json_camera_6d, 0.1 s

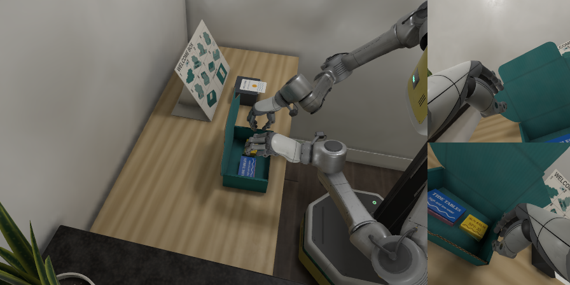R 187 -58 1298, 1 66 75, -98 -13 13, 18, tips 17 38 131, 25 73 135, 6 72 135, -11 74 131. L 133 22 1044, -65 25 72, 72 51 47, 28, tips 15 -29 134, 25 -72 135, 7 -74 135, -11 -74 131. Base. Camera 1806, 0 -66 -75
{"right": {"position": [0.187, -0.058, 1.298], "rotation": [-0.186, 0.737, -0.650, -0.983, -0.130, 0.134], "gripper": 0.018, "thumb": [0.017, 0.038, 0.131], "index": [0.025, 0.073, 0.135], "middle": [0.006, 0.072, 0.135], "ring": [-0.011, 0.074, 0.131]}, "left": {"position": [0.133, 0.022, 1.044], "rotation": [0.246, -0.823, 0.511, 0.723, 0.508, 0.469], "gripper": 0.028, "thumb": [0.015, -0.029, 0.134], "index": [0.025, -0.072, 0.135], "middle": [0.007, -0.074, 0.135], "ring": [-0.011, -0.074, 0.131]}, "base": [0.000, 0.000, 0.000]}

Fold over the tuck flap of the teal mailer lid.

{"right": {"position": [0.188, -0.055, 1.301], "rotation": [-0.184, 0.739, -0.648, -0.983, -0.128, 0.133], "gripper": 0.039, "thumb": [0.013, 0.019, 0.136], "index": [0.025, 0.074, 0.135], "middle": [0.007, 0.077, 0.136], "ring": [-0.012, 0.074, 0.131]}, "left": {"position": [0.111, -0.018, 1.002], "rotation": [0.343, -0.867, 0.361, 0.550, 0.497, 0.671], "gripper": 0.030, "thumb": [0.015, -0.028, 0.134], "index": [0.025, -0.074, 0.135], "middle": [0.007, -0.074, 0.136], "ring": [-0.011, -0.074, 0.131]}, "base": [0.000, 0.000, 0.000]}
